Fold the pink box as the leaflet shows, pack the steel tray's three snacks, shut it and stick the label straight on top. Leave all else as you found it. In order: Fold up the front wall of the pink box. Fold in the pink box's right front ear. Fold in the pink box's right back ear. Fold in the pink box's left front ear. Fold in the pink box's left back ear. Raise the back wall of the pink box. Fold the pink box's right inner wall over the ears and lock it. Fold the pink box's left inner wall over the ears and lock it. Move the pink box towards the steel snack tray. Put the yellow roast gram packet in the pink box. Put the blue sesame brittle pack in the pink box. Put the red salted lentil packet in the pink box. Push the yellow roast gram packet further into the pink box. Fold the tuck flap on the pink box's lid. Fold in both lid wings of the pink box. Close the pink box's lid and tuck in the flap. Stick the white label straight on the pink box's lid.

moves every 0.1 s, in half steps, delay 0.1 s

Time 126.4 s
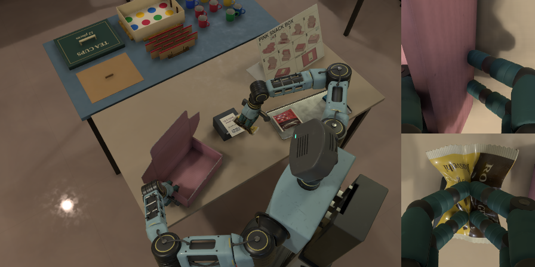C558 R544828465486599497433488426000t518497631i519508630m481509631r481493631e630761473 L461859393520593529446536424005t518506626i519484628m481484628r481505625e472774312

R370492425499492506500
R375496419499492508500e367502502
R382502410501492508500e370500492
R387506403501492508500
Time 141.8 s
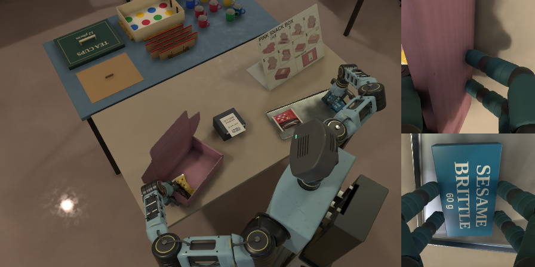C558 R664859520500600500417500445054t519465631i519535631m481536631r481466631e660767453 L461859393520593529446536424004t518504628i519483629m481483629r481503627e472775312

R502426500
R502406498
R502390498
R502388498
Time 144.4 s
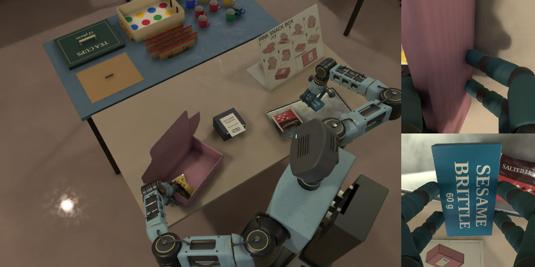C558 R624832502498600504422501438054t519465631i519535631m481536631r481465631e670759440 L461859393520593529446536424004t518504628i519483629m481483629r481503627e472774312

R361490432502492504500e471506546
R361490432502492504500e462504555
R363490432502492504500e453504562
R363490434500492504500e440504572
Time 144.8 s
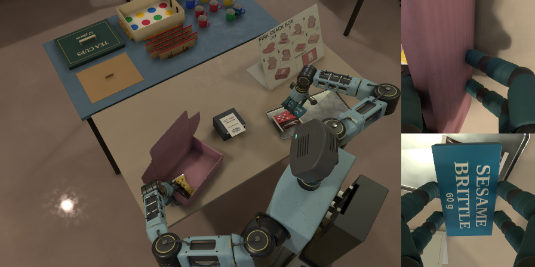C558 R601831491496600505425500434054t519465631i519535631m481536631r481465631e665760447 L461859393520593529446536424004t518504628i519483629m481483629r481503627e472775312

R363490432501490506500
R363492432501490506500
R363492432502490504500
R363490432502492504500
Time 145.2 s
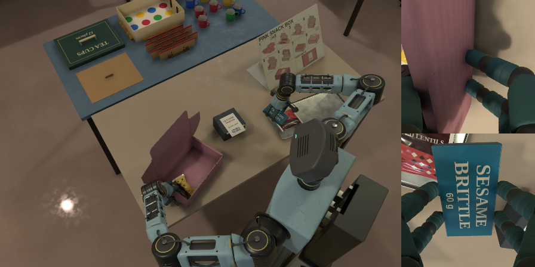C558 R578829480494600506428500430054t519465631i519535631m481536631r481465631e654760459 L461859393520593529446536424004t518504628i519483629m481483629r481503627e472774312

R363490432502492504500
R363490432503492506500
R363490432503490506500e359496550
R363490434e351496534
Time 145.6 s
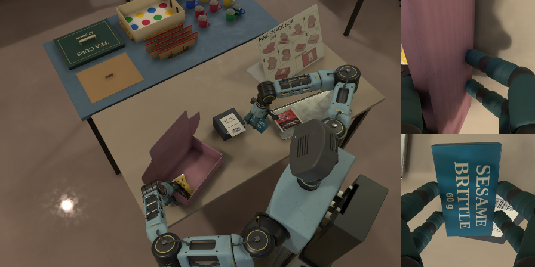C558 R555828469493599507432500427054t519465631i519535631m481536631r481465631e634761471 L461859393520593529446536424004t518504628i519483629m481483629r481503627e472774312

R363490432502492504500e350496522
R364494430502492504500e350500508
R368498425503490506500e352504494
R371504419503490506500e357506481
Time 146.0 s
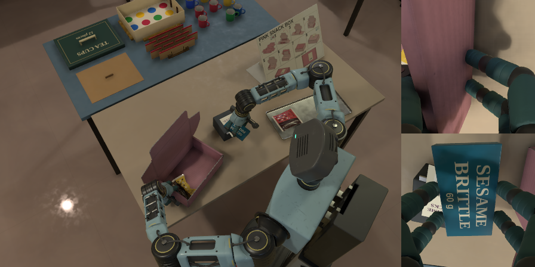C558 R532827459491599508435500424054t519465631i519535631m481536631r481465631e609760476 L461859393520593529446536424004t518504628i519483629m481483629r481503627e472774311

R375508415503490506500e357510467
R376512410502490504500e366512458
R378514410502492504500e368514444 Le500498502
R382518412502492504500e377518434
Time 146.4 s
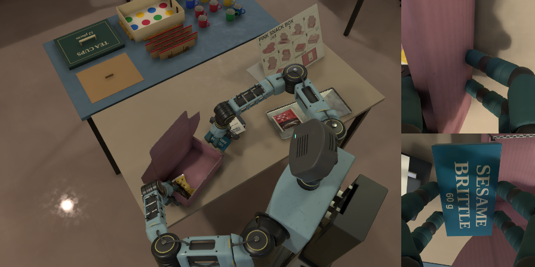C558 R511828445489599509440500420054t519465631i519535631m481536631r481465631e585762472 L461859393520593529446536424004t518504628i519483629m481483629r481503627e472774311

R394530420500492502500e393522431
R411550432498494498500e409532429
R438582453493496491500e431548434
R463606474488498487500e446556440
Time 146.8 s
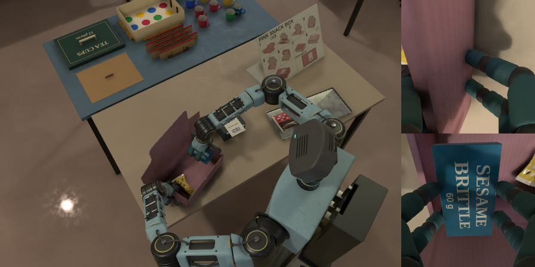C558 R492833432489599509443501418054t519465631i519535631m481536631r481465631e566765461 L461859393521593530446536424004t518504628i519483629m481483629r481503627e472774312

R483614490488498485500e463560448
R494608497488498487500
R500586500493500491500
R500562500495500495500
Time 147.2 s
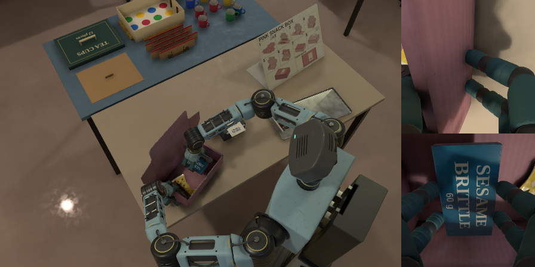C558 R487851428497600502444500417054t519465631i519535631m481536631r481465631e558775451 L461859393521593530446536424004t518504628i519483629m481483629r481503627e472774312

R502536502
hold
hold
hold
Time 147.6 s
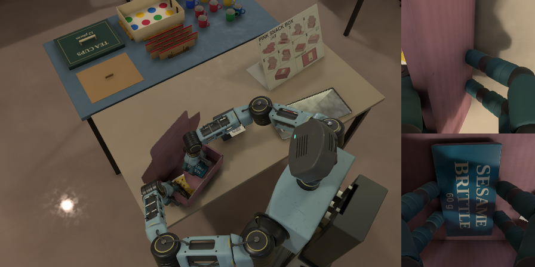C558 R487859428500600500444500417054t519465631i519535631m481536631r481465631e557779448 L461859393520593530446536424004t518504628i519483629m481483629r481503627e472774312

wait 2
Rt500505500i500492499m500491499r500508499
Rt500502500i500497500m500497500r500503500
Rt500499500i500501500m500501500r500499500
Rt500497500i500503500m500503500r500497500
Rt500495500i500505500m500505500r500495500
Rt500493500i500507500m500507500r500492500
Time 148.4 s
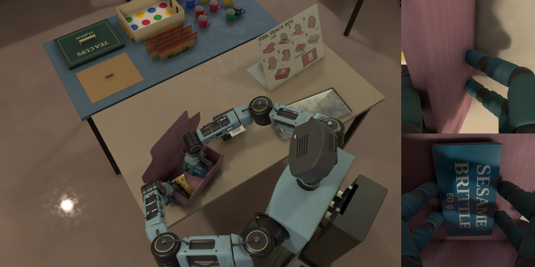C558 R487859428500600500444500417058t519463631i519537631m481538631r481463631e557779448 L461859393520593529446536424004t518504628i519483629m481483629r481503627e472774312

Rt500495500i500505500m500505500r500494500
Rm500502500
Rr500499500
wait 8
R502446502507500509500t500503500i500498500m500498500r500503500
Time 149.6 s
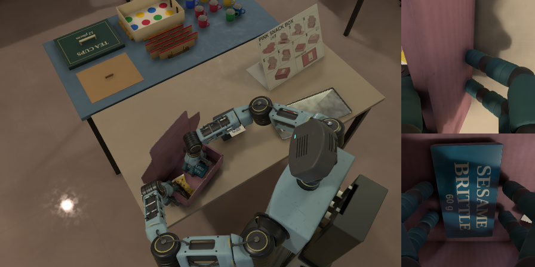C558 R487859428500600500444500417069t519457631i519542631m481543631r481457631e557779448 L461859393520593529446536424004t518504628i519483629m481483629r481503627e472774312

R506396503512498519500t500512500i500488500m500489500r500512500
R522366513515494522500t500512500m500489500r500512500
R544376527512490519500t500512500i500488500m500489500r500512500e559430573
R573404550507482511500t500505500i500495500m500495500r500505500e582440579
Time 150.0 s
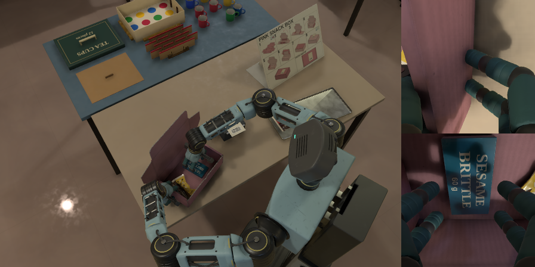C558 R488846429492600505445500416053t519466631i519535631m481536631r481465631e561773455 L461859393521593530446536424004t518504628i519483629m481483629r481503627e472774312

R597430569504476503500t500504500i500495500m500495500r500505500e598452577
R617450584501470496500m500496499e622464576
R626460593501468494500t500506499i500491498m500491498r500509498e633474564
R632468595499466492500t500502499i500497499m500497499r500503499e643480553
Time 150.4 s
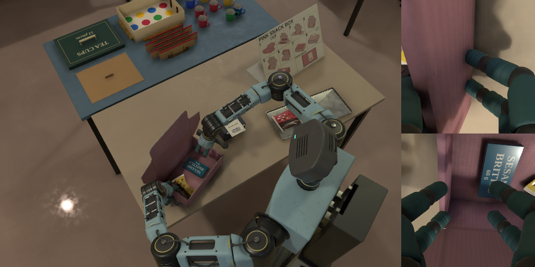C558 R502832439486599508456501410040t519472631i519529631m481529631r481472631e577763468 L461859393521593530446536424004t518504628i519483629m481483629r481503627e472774312

R634472592499466492500t500499500i500501500m500499500r500499500e648484538
R639484586501464490500t500498501i500503501m500502501r500497501e648488524
R641494581501464492500e648494508
R644504577501464492500e650500494
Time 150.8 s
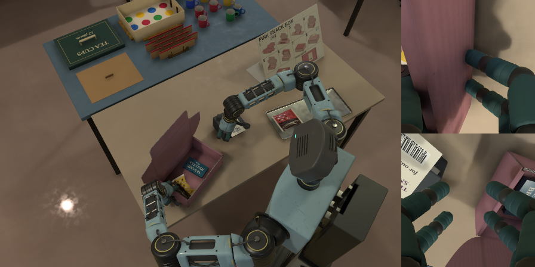C558 R524828454488599505474502403037t519473631i519526631m481526631r481474631e602760476 L461859393520593529446536424004t518504628i519483629m481483629r481503627e472774312

R646510575499466492500e651502480
R650514570499466490500
R650516570499466490500
R650518570501466492500
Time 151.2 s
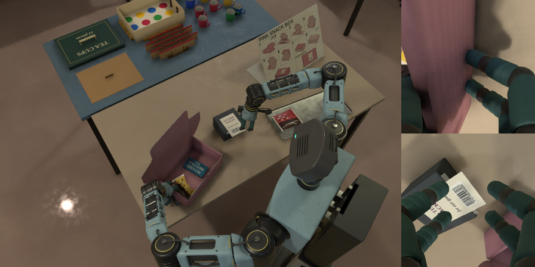C558 R548829467490600503495502400038t519473631i519527631m481527631r481473631e629760473 L461859393520593529446536424004t518504628i519483629m481483629r481503627e472774312

R650516570501466492500
R650516570501466492500
R650516570501464492500e592500426
R650516572501464492500e578500430
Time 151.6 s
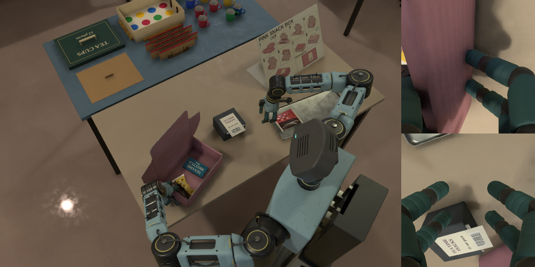C558 R573831479494600501515502401038t519473631i519527631m481527631r481473631e650760463 L461859393520593529446536424004t518504628i519483629m481483629r481503627e472774312

R650516570501464492500e564502434
R650516570501466492500e551500441
R641514565501468492500e540498451
R602510546501476494500
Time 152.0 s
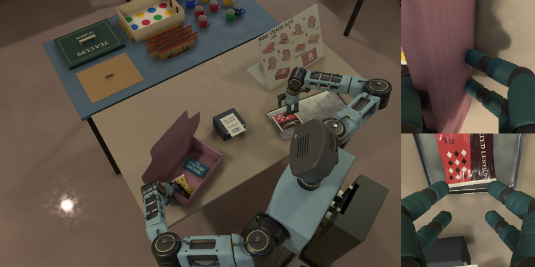C558 R598834491497600500535501406038t519473631i519527631m481527631r481473631e662760451 L461859393520593529446536424004t518504628i519483629m481483629r481503627e472774312

R555504523
hold
R504500501500500498500
hold
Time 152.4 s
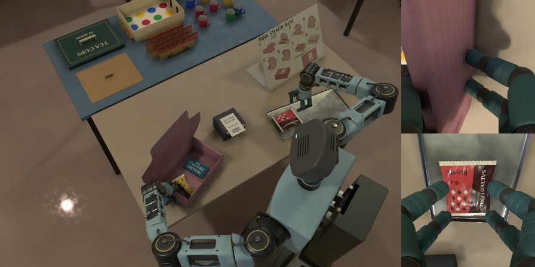C558 R611836497499600500544500410038t519473631i519527631m481527631r481473631e665760447 L461859393520593529446535424004t518504628i519483629m481483629r481503627e472774312

hold
R500498498
hold
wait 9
R480528486
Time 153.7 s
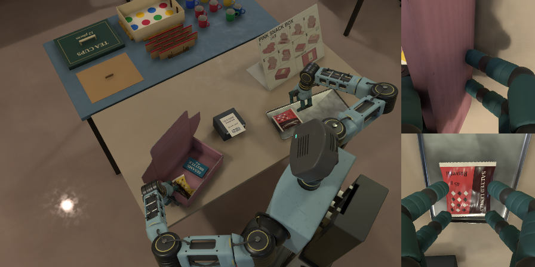C558 R611836498500600500544500410038t519473631i519527631m481527631r481473631e665760447 L461859393520593529446536424004t518504628i519483629m481483629r481503627e472774312

R463556476
R452580472
R457584475
R469580480
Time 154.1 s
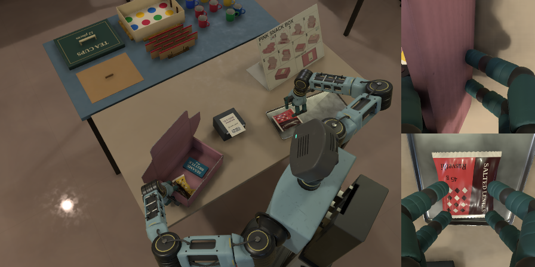C558 R605845494500600500544500410038t519473631i519527631m481527631r481473631e662760451 L461859393520593529446536424004t518504628i519483629m481483629r481503627e472774312

R480572486
R489558491
R495542495
R498524496
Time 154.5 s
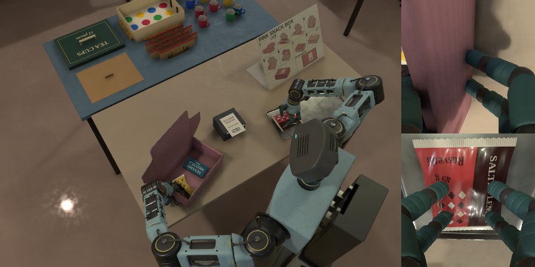C558 R602857492500600499544500410038t519473631i519527631m481527631r481473631e656761457 L461859393520593529446535424004t518504628i519483629m481483629r481503627e472774312

hold
R502504498
hold
Rt500499500
hold
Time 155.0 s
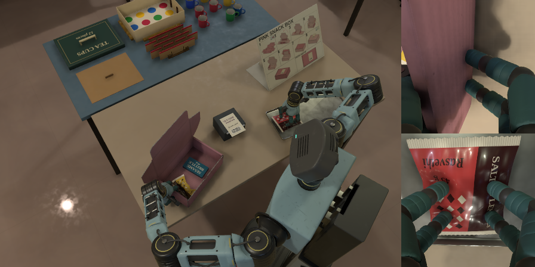C558 R602859492500600500544500410037t519473631i519527631m481527631r481473631e655761458 L461859393520593529446536424004t518504628i519483629m481483629r481503627e472774312

hold
Rt500505500i500495500m500495500r500505500
hold
Rt500505500i500495500m500495500r500505500
Rt500506500i500495500m500495500r500505500
Rt500506500i500495500m500495500r500505500
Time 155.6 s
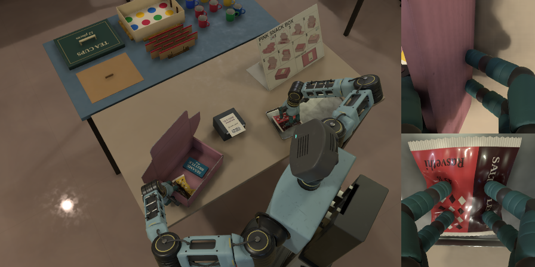C558 R602859492500600500544500410031t519476631i519524631m481524631r481477631e655761458 L461859393520593529446536424004t518504628i519483629m481483629r481503627e472774312

Rt500506500i500495500m500494500r500505500
Rt500506500i500494500m500494500r500506500
Rt500507500i500494500m500494500r500506500
Rt500507499i500494499m500493499r500506499
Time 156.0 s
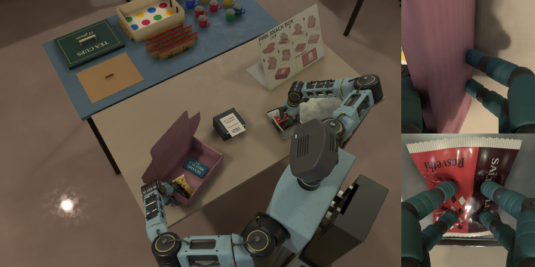C558 R602859492500600500544500410022t519482632i519520632m481520632r481480632e655761458 L461859393520593529446536424004t518504628i519483629m481483629r481503627e472774312

Rt500507499i500493499m500493499r500507499
Rt500507499i500493499m500493499r500507499
Rt500507499m500493499
Rt500506499i500494499m500493499r500506499
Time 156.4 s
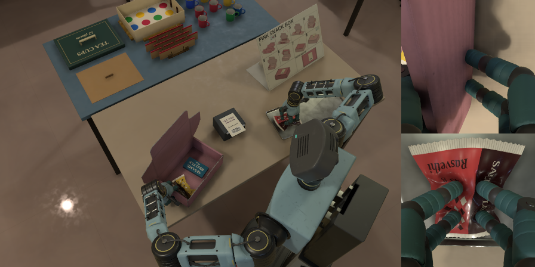C558 R602859492500600500544500410011t519488632i519516632m481516632r481485632e655761458 L461859393520593529446536424004t518504628i519483629m481483629r481503627e472774312

Rt500506499i500494499m500493499r500506499
Rt500506499i500494499m500493499r500506499
Rt500506499i500494499m500493499r500506499
Rt500506499i500493499m500492499r500506499
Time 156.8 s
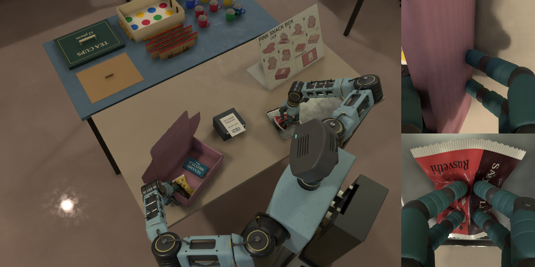C558 R602859492500600500544500410005t519492632i519513632m481512632r481487632e655761458 L461859393520593529446536424004t518504628i519483629m481483629r481503627e472774312

Rt500501499m500492499r500507499
Ri500493499m500492499
Ri500498499m500491498r500507499
Rt500505498i500494497m500492496r500506497
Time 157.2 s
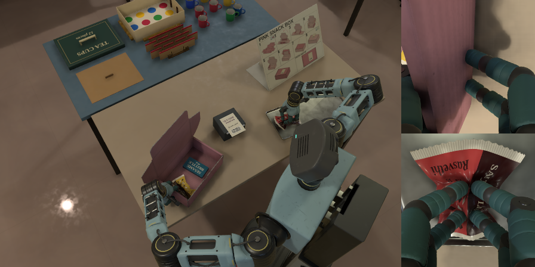C558 R602859492500600500544500410002t519492632i519511632m481509633r481489632e655761458 L461859393520593529446536424004t518504628i519483629m481483629r481503627e472774312

Rt500510496i500488494m500487493r500513494
Rt500513494i500482491m500481489r500518490
Rt500513494i500481491r500519491
hold
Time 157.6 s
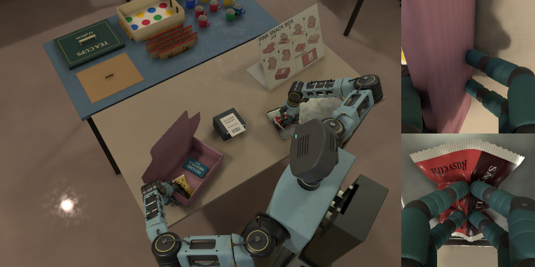C558 R602859492500600500544500410000t519494631i519510631m481507632r481490632e655761458 L461859393520593529446536424004t518504628i519483629m481483629r481503627e472774312

Rr500519491
hold
hold
hold
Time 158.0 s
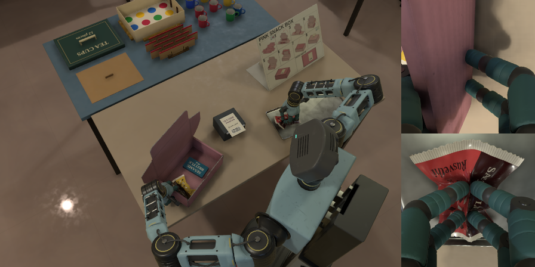C558 R602859492500600500544500410000t519494631i519510631m481506631r481489632e655761458 L461859393520593529446536424004t518504628i519483629m481483629r481503627e472774312

hold
hold
hold
Rm500484492
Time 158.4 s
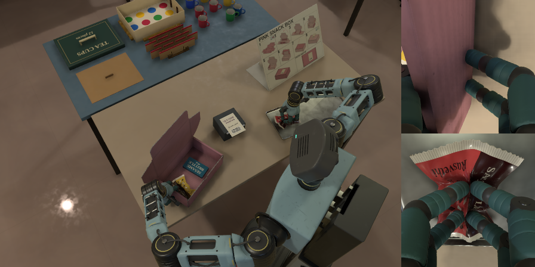C558 R602859492500600500544500410000t519494631i519510631m481505630r481489633e655761458 L461859393520593529446536424004t518504628i519483629m481483629r481503627e472774312

hold
hold
hold
hold
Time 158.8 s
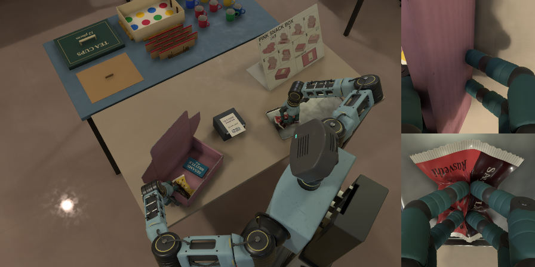C558 R602859492500600500544500410000t519494631i519510631m481505630r481488633e655761458 L461859393520593529446536424004t518504628i519483629m481483629r481503627e472774312

R500478498
R500454498e520502479
R500426498
R498408498
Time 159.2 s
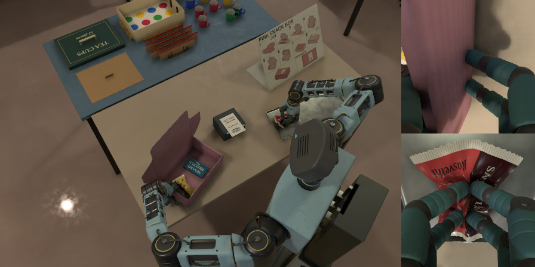C558 R602857492500600500544500410000t518494631i519510631m481505630r481488633e657761457 L461859393520593529446536424004t518504628i519483629m481483629r481503627e472774312

R498392498
R500388498
R500418498
R500456498
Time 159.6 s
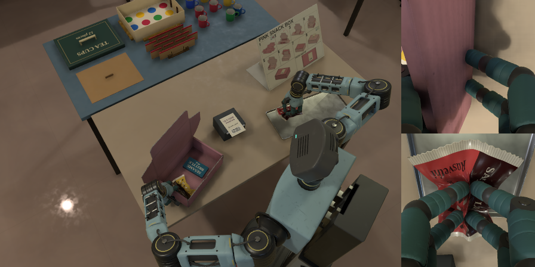C558 R602840492500600500544500410000t518494631i519509631m481505630r481488633e662760451 L461859393520593529446536424004t518504628i519483629m481483629r481503627e472774312

hold
Rr500522489
hold
hold
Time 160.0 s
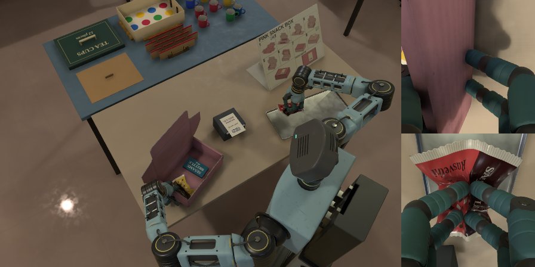C558 R602835492500600500544500410000t518494631i519509631m481503629r481487633e663760450 L461859393520593529446536424004t518504628i519483629m481483629r481503627e472774312

hold
hold
hold
R498498496
